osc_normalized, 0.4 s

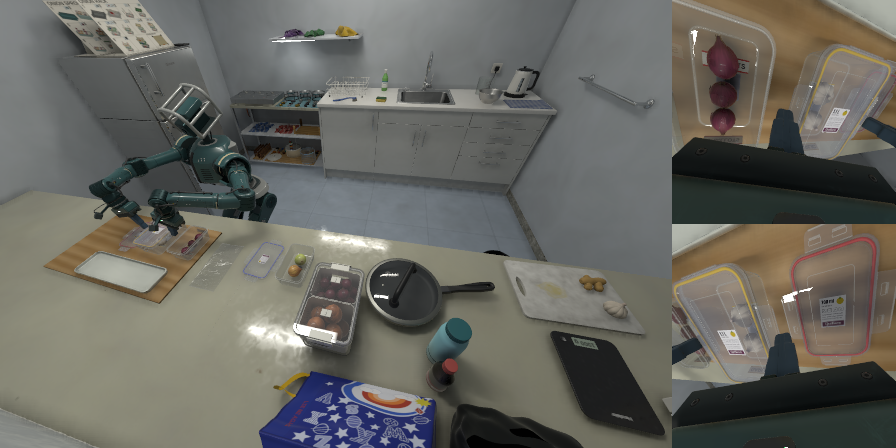R 507 108 928, -11 27 -96, 35 -89 -29, 0. L 447 275 929, 11 -28 -95, 35 -89 30, 0. Base. Camera 567 1304 1640, -56 -46 -69, -60 80 -4

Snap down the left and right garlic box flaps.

[-0.018, 0.054, -0.130, 0.000, 0.000, 0.000, 1.00, 0.017, -0.051, -0.141, 0.000, 0.000, 0.000, 0.98, 0.000, 0.000, 0.000]
